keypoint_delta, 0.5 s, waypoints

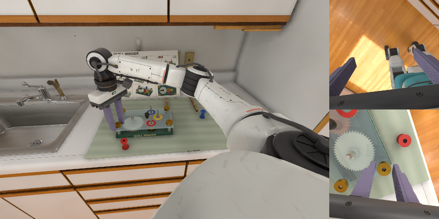R -195 369 422, 0 100 0, -46 0 -89, 37. L -314 207 -83, 0 100 0, 62 0 78, 128. Base. Head -51 35. Camera 451, 0 57 82, 100 0 0

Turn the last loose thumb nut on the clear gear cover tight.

R500500499488500465513500537
